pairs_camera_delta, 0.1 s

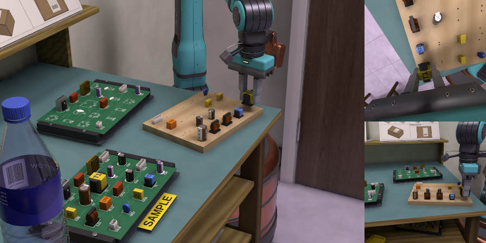R 176 -64 1586, 1 88 47, -77 -29 57, 29. Camera 1582, -2 -89 -46

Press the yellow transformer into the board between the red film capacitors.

position x=-24 y=-21 z=-9 rotation rx=-0.1 ry=+6.8 rz=+3.6 grip=-29
